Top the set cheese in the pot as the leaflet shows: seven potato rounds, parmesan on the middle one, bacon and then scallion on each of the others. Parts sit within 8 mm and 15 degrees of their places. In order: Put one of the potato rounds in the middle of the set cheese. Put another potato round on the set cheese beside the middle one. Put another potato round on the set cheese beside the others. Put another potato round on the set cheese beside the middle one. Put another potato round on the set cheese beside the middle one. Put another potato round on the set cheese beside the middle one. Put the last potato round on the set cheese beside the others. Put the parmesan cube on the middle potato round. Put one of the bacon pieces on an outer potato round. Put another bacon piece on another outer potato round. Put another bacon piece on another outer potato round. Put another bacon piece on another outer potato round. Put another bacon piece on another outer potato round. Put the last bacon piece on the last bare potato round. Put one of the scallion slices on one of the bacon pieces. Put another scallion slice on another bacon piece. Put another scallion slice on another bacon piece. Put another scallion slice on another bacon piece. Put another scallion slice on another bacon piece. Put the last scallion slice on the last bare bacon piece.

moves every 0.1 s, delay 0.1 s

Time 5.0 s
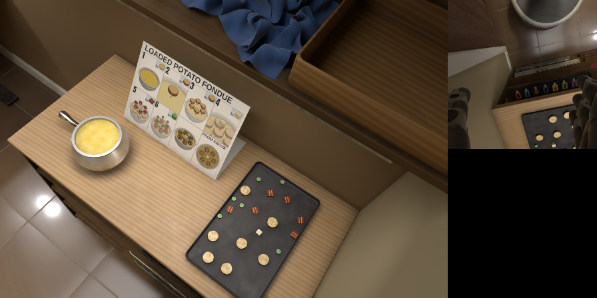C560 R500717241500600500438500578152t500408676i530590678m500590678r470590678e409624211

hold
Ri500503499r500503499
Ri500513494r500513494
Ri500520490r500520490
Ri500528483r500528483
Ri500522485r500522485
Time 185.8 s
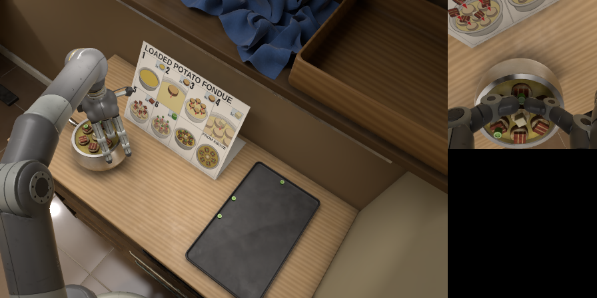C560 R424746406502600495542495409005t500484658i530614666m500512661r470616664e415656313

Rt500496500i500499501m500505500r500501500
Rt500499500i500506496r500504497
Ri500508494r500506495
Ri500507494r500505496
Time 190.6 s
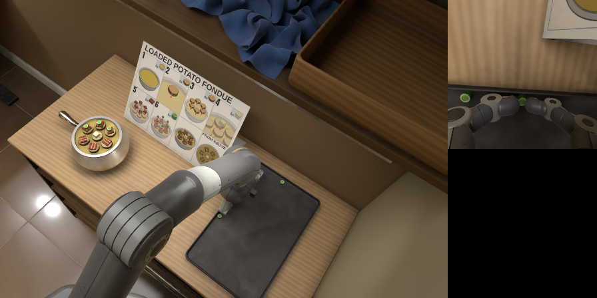C560 R528773361504600507553492584006t500484658i530624657m500513661r470625657e472648294

Rt500499499i500496503m500498498r500496503
Ri500494505r500494505
R500499500t500502499m500498499r500494505
R500497500i500496504m500498500r500495504
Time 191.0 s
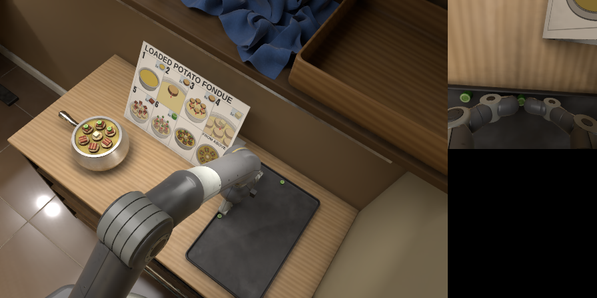C560 R528773361504600507553492584006t500483658i530620660m500512659r470620660e472648294

R500492499i500497503
R500485496i500497502r500498502
R500476490i500499500
R500468481i500499500r500499501
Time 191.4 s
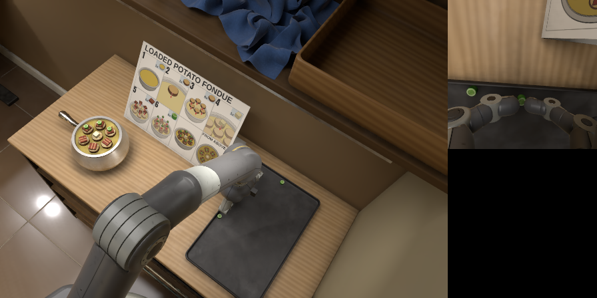C560 R528769360504600507553492585006t500484658i530617664m500512660r470617663e471646293

R496461473
R488458468500499500500
R475460473
R461464486
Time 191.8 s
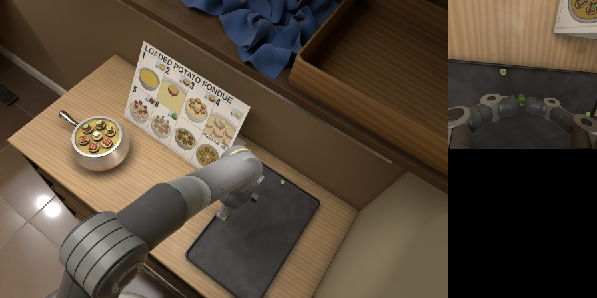C560 R524751348505600508552491585005t500484658i530616664m500512660r470616664e464636280

R451471501
R448477514
R447483522498499501500
R448487527
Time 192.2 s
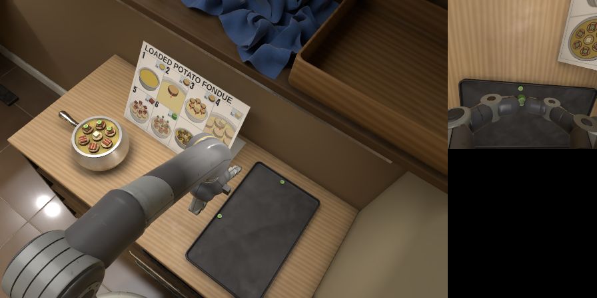C560 R506739349505600508552491585005t500484658i530616664m500512660r470616664e451628270

R448490530
R449492531
R450494532
R450495533
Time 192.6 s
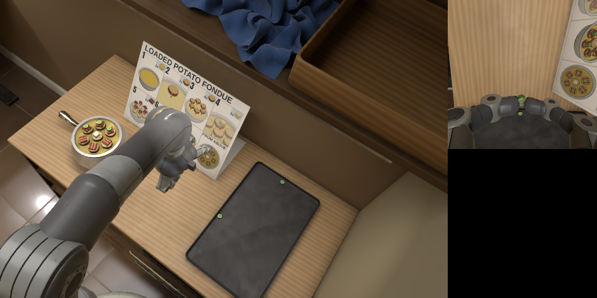C560 R480734363504600506552492585005t500484658i530616664m500512660r470616664e446627273

R450496532501499500500
R449497531
R449498530500499501500
R449500530
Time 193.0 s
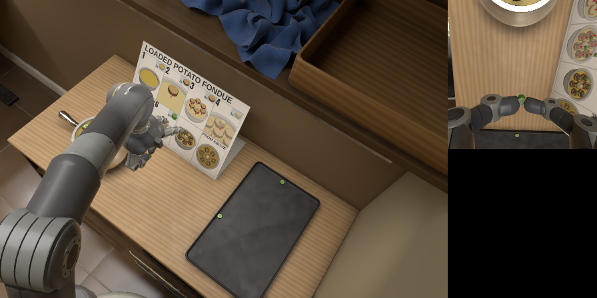C560 R458732378504600507551492586005t500484658i530616664m500512660r470616664e442630280

R448502529
R447504527501499500500e482512523
R451508523
R458512518
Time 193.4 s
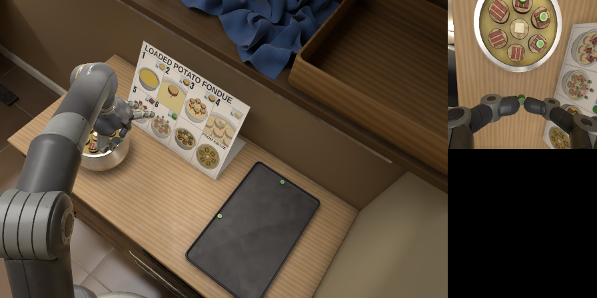C560 R437733390504600506550493586005t500484658i530616664m500512660r470616664e436635291

R470514512
R483515506
R493511502
R498505500
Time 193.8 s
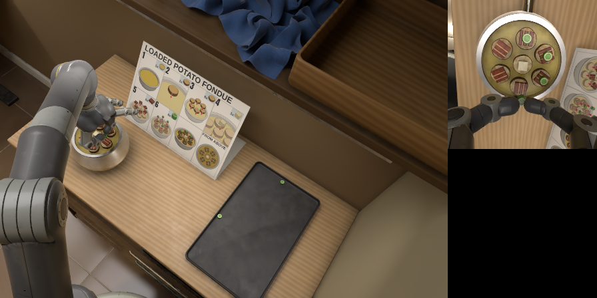C560 R423740396504600506550492586005t500484658i530616664m500512660r470616664e431640298

hold
hold
hold
R500505500
R500510500
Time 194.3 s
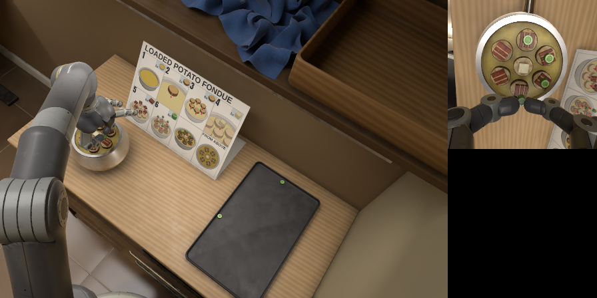C560 R423741396504600507550492586005t500484658i530616664m500512660r470616664e431640298

R501512500
R501510500
R500507500
R500505500
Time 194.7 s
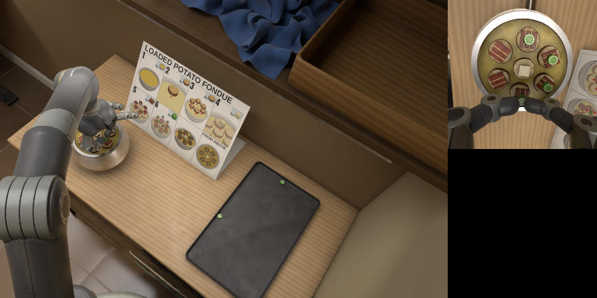C560 R423745396504600507550492586005t500484658i530616664m500512660r470616664e431641299

hold
hold
hold
Rt500501500
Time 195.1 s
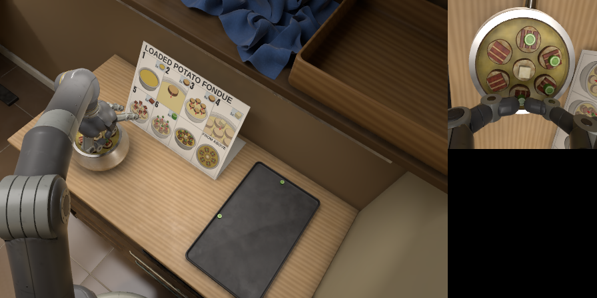C560 R423747396504600507550492586005t500484658i530616664m500512660r470616664e431641300

Rt500500499m500499500
Rt500498500m500502500
Rt500497500m500503500
Rt500497500m500505500
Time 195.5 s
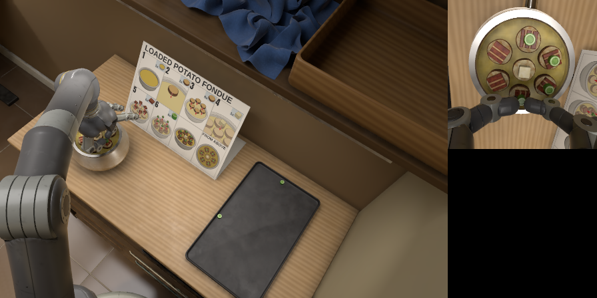C560 R423747396504600507550492586006t500483657i530616664m500512660r470616664e431641300

Rt500499500i500505497r500505496
Ri500507495r500507495
Ri500506495r500507494
R500495498i500503497r500504496
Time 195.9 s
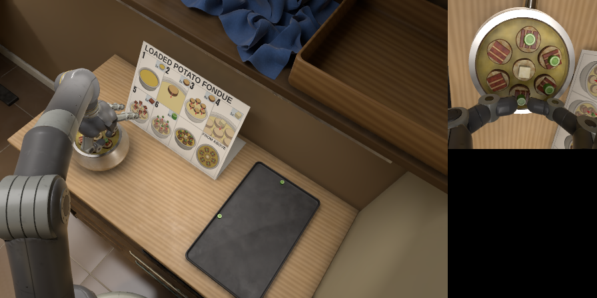C560 R423747396504600507550492586012t500481657i530621660m500517660r470620661e431641300

R500486494i500504496r500503497
R501479484i500503497r500503497
R502475469r500503497
R505478454r500503497
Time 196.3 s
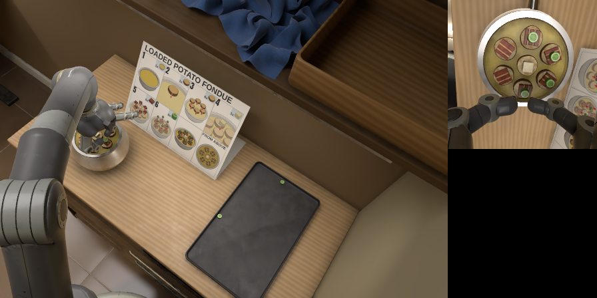C560 R423741393504600507550492586013t500481657i530620661m500517661r470620661e431638295

R510485444i500503497r500503497
R517492440i500503497r500503497
R523498441i500503497r500506494
R529504444499501500500i500503497r500507494
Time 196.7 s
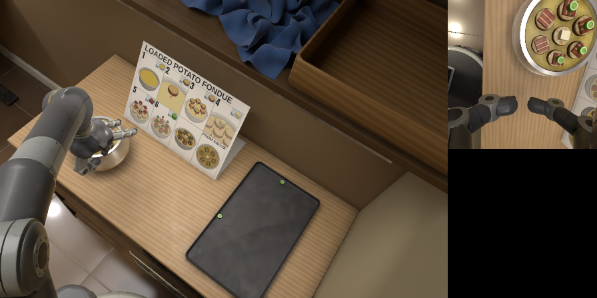C560 R427734370504600508550491586013t500481657i530618663m500517661r470618663e432627273

R536508449
R543512455i500505496r500504497
R548515462498501500500i500506495r500503497
R553516471
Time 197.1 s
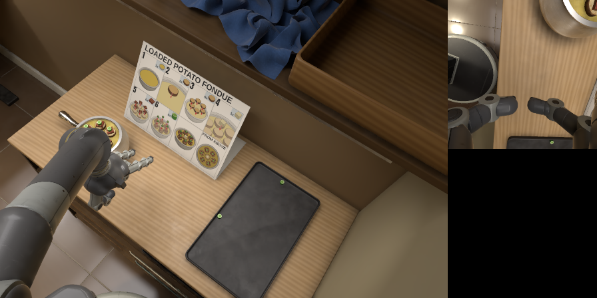C560 R440737349504600508550491586013t500481657i530615665m500517661r470623659e433622254

R557517479i500505496
R559519486i500505496
R559520493i500505496
R560519499500501499500i500503497
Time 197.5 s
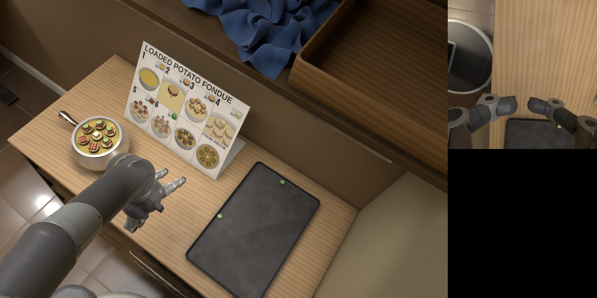C560 R467745336503600507551492586013t500481657i530622660m500517661r470625657e436622254

R560519504
R559519510
R558520514
R554521516
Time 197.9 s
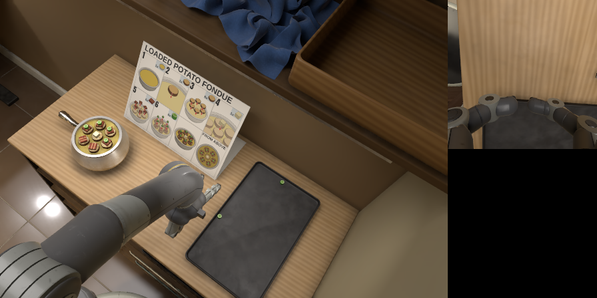C560 R490753336503600506552493585013t500481657i530624658m500517661r470625657e446626267

R547520517501501499500
R534517515e519516526
R521514510
R510509507
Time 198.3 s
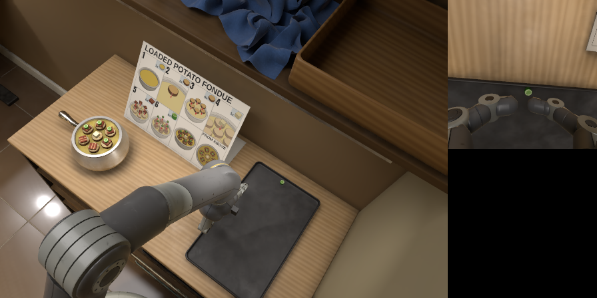C560 R514763343503600506552493585013t500481657i530624657m500517661r470625657e458634281

R503504503
hold
hold
hold
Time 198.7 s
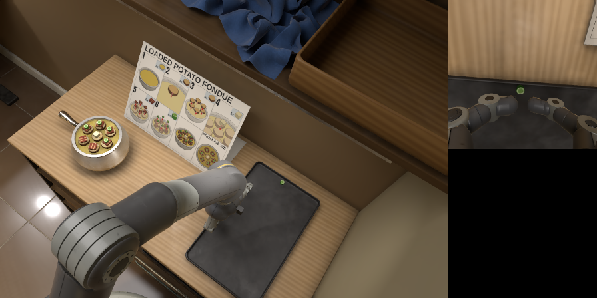C560 R517766345504600507552492585013t500481657i530624657m500517661r470625657e460636284

R500506500t500498500m500501499
R500512500
R500515500m500501500
R500513500
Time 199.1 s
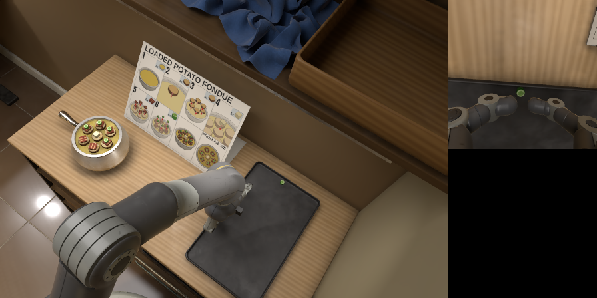C560 R517768345504600507552492585014t500480658i530624657m500518660r470625657e461637285

R500510500
R500506500
hold
R499500500
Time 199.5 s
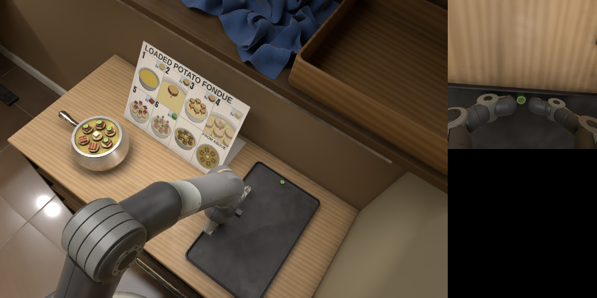C560 R517773345504600507552492585015t500480658i530624657m500518660r470625657e463638287

hold
hold
Rt500504500m500496500
Rt500505500m500495500
Rt500505500m500495500
